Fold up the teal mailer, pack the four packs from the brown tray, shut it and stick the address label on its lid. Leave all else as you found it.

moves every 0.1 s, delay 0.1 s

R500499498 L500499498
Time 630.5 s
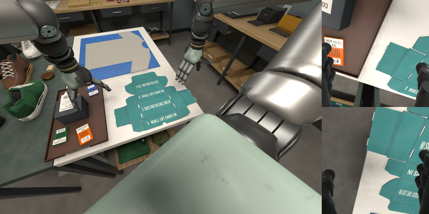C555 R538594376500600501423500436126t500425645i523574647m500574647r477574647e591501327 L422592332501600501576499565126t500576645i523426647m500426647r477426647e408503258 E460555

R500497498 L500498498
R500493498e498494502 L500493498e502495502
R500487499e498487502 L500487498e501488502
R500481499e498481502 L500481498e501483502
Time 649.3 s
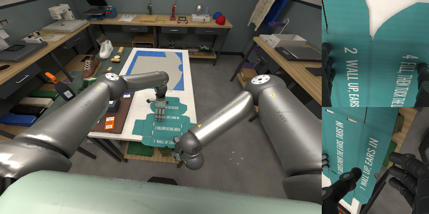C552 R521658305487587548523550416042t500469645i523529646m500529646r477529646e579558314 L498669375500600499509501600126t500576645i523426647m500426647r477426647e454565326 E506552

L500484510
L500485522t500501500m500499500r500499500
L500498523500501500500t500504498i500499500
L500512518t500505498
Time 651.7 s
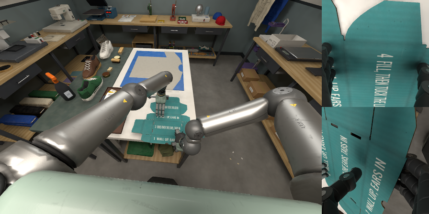C552 R524659318491589545515546413042t500469645i523531646m500529646r477529646e595565307 L498669386500600499510501600126t500577645i523426647m500426647r477426647e473570319 E506552

R505459518493512499500i500497500e492453508
R504460523492511500500e497449503 Lr500502501
R504461527492510501500i500497500 Lm500502500
R504464531492508503500 Lt500498501i500501501
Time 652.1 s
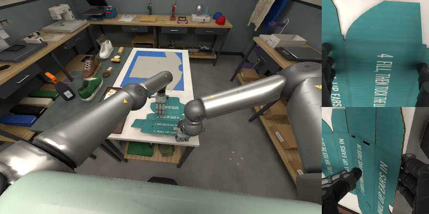C552 R527643326498593537500537407043t500469645i523530647m500530646r477529646e592546310 L498669385500600499509501600126t500577644i523427647m500426647r477426647e474571319 E506552

R505469534493505505500i500497500
R505474538493502507500
R505477541493500508500 Lt500498501
R504482543494499508500i500498499
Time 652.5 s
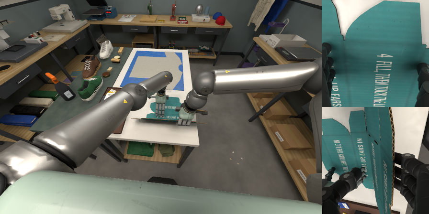C552 R529630341492596526491526404043t500469645i523528647m500530646r477530646e600537305 L498669385500600499509501600126t500576644i523426647m500426646r477426647e473571319 E506552

R504488544494499508500
R504494544494499507500 Lt500497501m500502501
R504497542495499506500 Li500502500
R503501537496499504500
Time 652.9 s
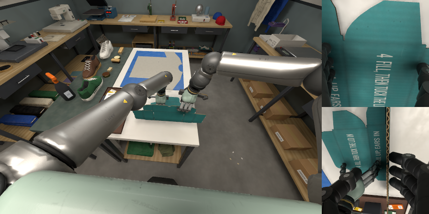C552 R531626360480597517490515402042t500469645i523529647m500529646r477529646e602538304 L498669386500600500510500600126t500576645i523426647m500426646r477426646e473571319 E506552

R502503531497499502500 Lt500498502m500502502
R501503524498500501500
R501502518498500501500 Lm500503502r500504502
R500501510 Lt500498501
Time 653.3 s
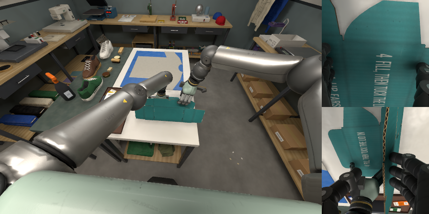C552 R533626372477597512491510401042t500469645i523529647m500529646r477529646e596540308 L498669386500600500510500600126t500575646i523425646m500425647r477425646e473571319 E506552

hold
Lt500499500i500503502m500504501
R500500500 Lr500505502
R500500499 Lt500498499i500505501r500505501
R498500492501500499500 Li500502501m500502501r500502501
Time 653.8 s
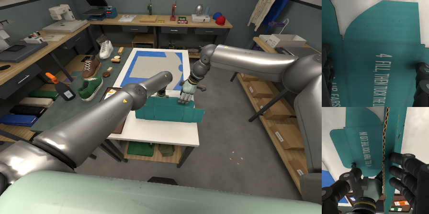C552 R533627374476597511491509401042t500469645i523529647m500529646r477529646e594540309 L498669386500600500510500600126t500575646i523425646m500425646r477425646e473571319 E506552

R497499482502500498500 Lt500490503i500505502m500506502r500506502
R497498473503501497500 Lt500479506i500512504m500512504r500513504
R496498467503501497500i500499500 Lt500472507i500516505m500516505r500517505
R495499463504500496500 Lt500474506i500515504m500515504r500515504
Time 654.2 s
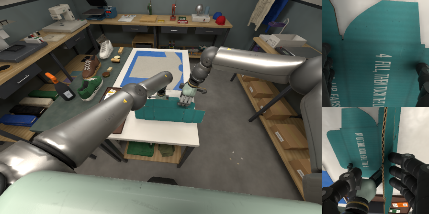C552 R532626367479597514491512401042t500469645i523528646m500529646r477529646e598539307 L498669386500600500510500600126t500574645i523426647m500426646r477425646e473571319 E506552

R494502459505500495500 L497508495
R494506458505501495500i500501500 L497501494t500483503i500508502e490495506
R494509458504501495500 L496491494t500487502i500506501m500507501r500507501e480485513
R494511457505501495500e498500501 L495478491500495500500t500492501i500502500m500502500r500502500e467475517
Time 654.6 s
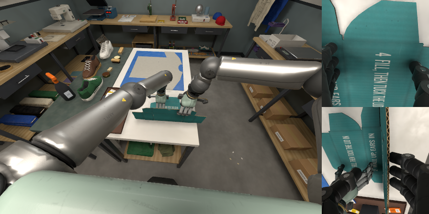C552 R530628350486597521491520402042t500469645i523528646m500529646r477529646e603539304 L498668386500600500510500600110t500563649i523436649m500436649r477435649e471569320 E506552

R494512456505501495500 L493468486500488500500t500515495i500492497m500491497r500492497e460470516
R494513456505500495500 L490471478500478500500i500491497m500491497r500491497e457479512
R495512464505500496500 L490485477500475499500
R497507481 L494495486500485499500
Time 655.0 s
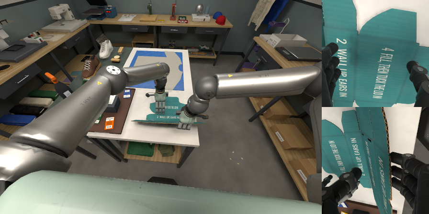C552 R529633332493596529491528404042t500469645i523529646m500529646r477529646e601540304 L496658380499600500491500600114t500565647i523433648m500433648r477433648e454558326 E506552

R499503496500500499500
hold
hold
Lt500501500
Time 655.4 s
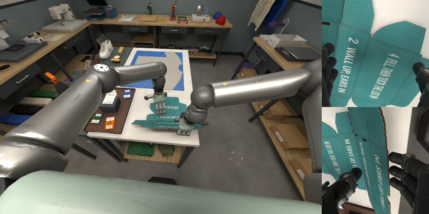C552 R528635327495595531492531405042t500469645i523529646m500529646r477529646e599541306 L495657377500600500478500598123t500571645i523430647m500430647r477430647e448558327 E506552

hold
R499498501 L499499500500502500500
R500493513498500502500 L503503510500512500500
R501491518497500502500 L506504514500516500500
